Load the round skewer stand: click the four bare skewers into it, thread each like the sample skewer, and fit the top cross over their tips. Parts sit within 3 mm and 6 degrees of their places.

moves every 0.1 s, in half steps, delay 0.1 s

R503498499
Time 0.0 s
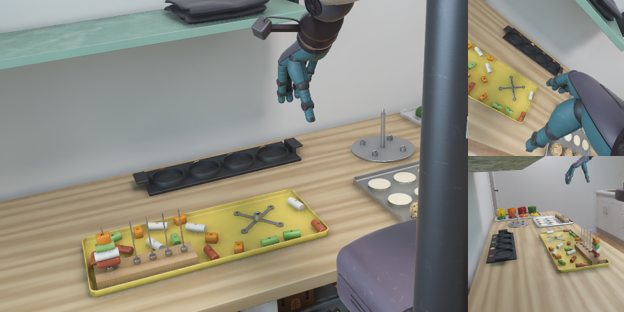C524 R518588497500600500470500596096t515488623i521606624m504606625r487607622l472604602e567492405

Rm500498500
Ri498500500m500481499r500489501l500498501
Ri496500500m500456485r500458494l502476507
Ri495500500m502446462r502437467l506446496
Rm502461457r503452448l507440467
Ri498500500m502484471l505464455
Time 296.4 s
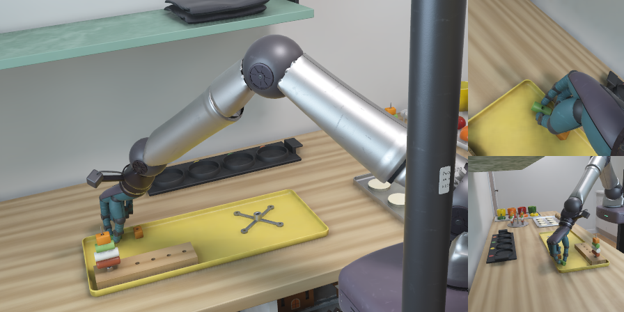C524 R417661521484598487439500579005t515532624i516561625m507544569r490541562l479539556e508561470

hold
R504474499
R509448503
R533424515500502500500
R562414530500504500500
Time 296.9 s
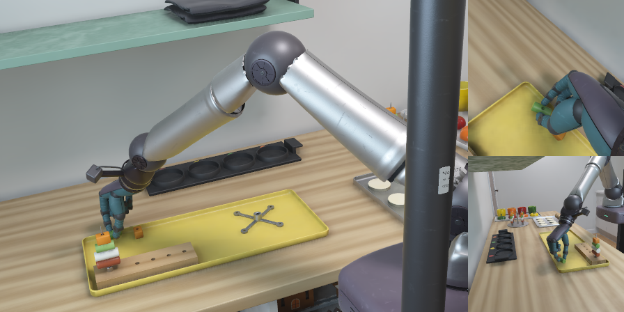C524 R418657521483598487439500579005t515532624i515561625m507544569r490541561l479540555e509560470

R593420544501506498500
R615432554501508498500
R629446561501510498500
R635456563500510500500
R637462564500510500500
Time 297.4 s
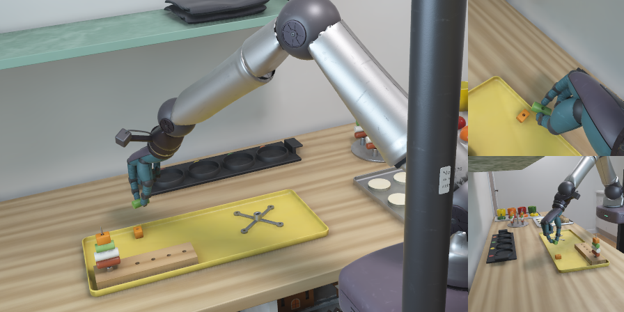C524 R436644530484598489443500582005t515532624i515561625m507544569r490541561l479540555e522547471

R638466566500510500500
R639468564501510498500
R639470564501510498500
R639470564500510500500e597474525
R639472564498510499500
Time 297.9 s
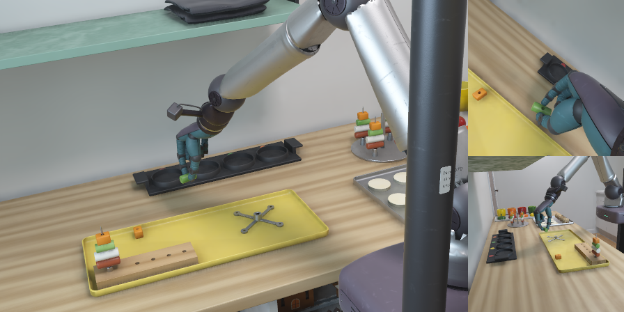C524 R462638543483598490448500586005t515532624i515561625m507544569r490541561l479540555e540539475

R641474565500510500500
R641474563500510500500
R641476563500510500500
R641476563500510500500
R641476563498510499500
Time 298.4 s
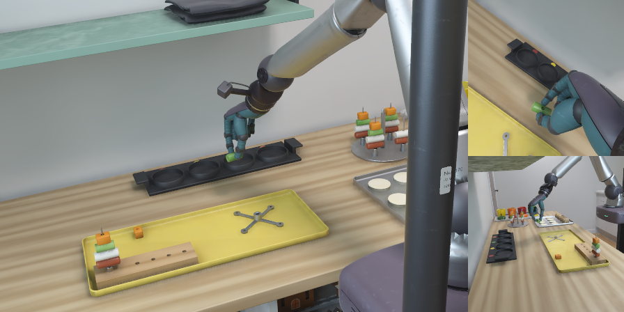C524 R489633556482598491454500589005t515532624i515561625m507544569r490541561l479540555e558535479

R641478563500510500500
R642478561500512500500
R642480561500512500500
R642480561500512500500
R642480561500510500500
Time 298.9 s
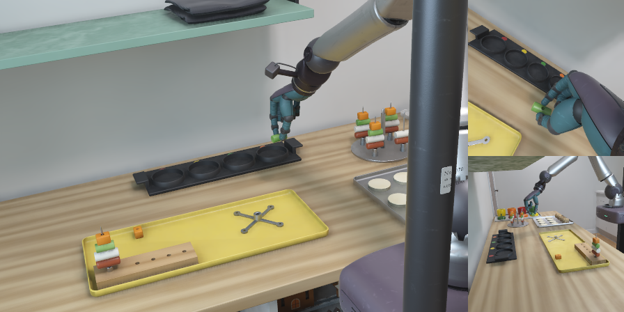C524 R516629568482598492461500592005t515532624i515561625m507544569r490541561l479540555e574534480

R641480563500510500500
R641480563500510500500
R641480563500510500500
R642482561500510500500
R642482561499512502500
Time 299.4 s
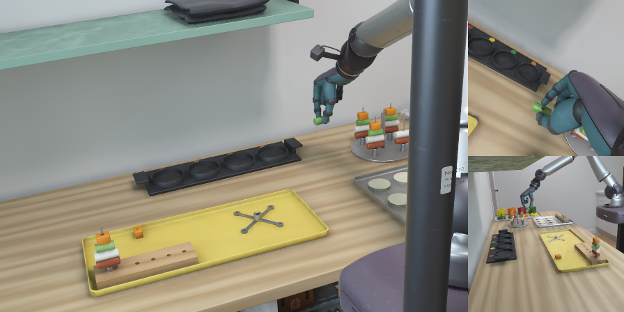C524 R543625580481598493467500594005t515532624i515561625m507544569r490541561l479540555e587537482

R642482561500512500500
R642484561500512500500
R640486561502510501500
R640488561502510501500
R640492561502510501500
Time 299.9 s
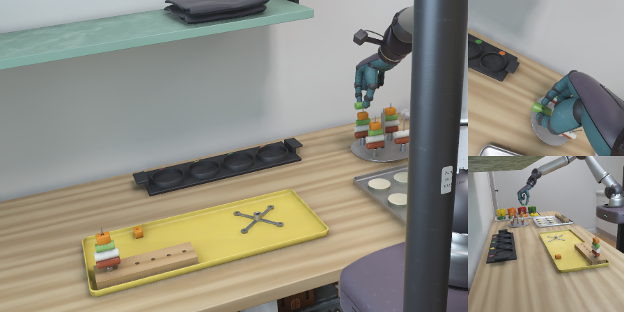C524 R570623592480598494474500597005t515532624i515561625m507544569r490541561l479540555e597542485

R638504560500512500500
R631518555500510500500
R601536543500508500500
R569546528
R536538512e524534517
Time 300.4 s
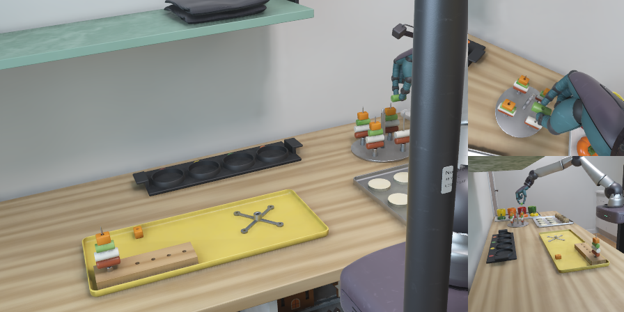C524 R595625603480598495480500598005t515532624i515561625m507544569r490541561l479540555e606552493

Rt501504499i500497499
hold
hold
hold
hold
